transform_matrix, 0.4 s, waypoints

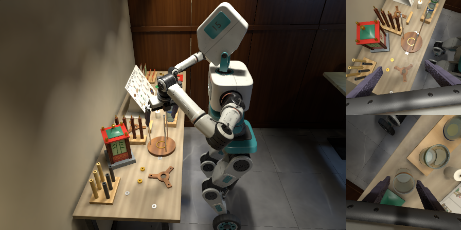R 375 -396 67, 0 0 -100, 87 50 0, 80. L 404 283 376, 18 -32 -93, -87 -50 0, 128. Base. Camera 278 1254 1060, 6 -83 -56, -100 -5 -3
right matrix: -0.499 0.866 -0.003 0.375 0.866 0.499 0.005 -0.396 0.005 0.000 -1.000 0.067; gripper: 0.080
left matrix: 0.464 -0.867 0.182 0.404 -0.806 -0.499 -0.319 0.283 0.367 0.001 -0.930 0.376; gripper: 0.128
base: 0.000 0.000 0.000

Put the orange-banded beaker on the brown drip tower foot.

right matrix: -0.501 0.866 0.001 0.375 0.866 0.501 -0.003 -0.395 -0.003 0.000 -1.000 0.066; gripper: 0.044
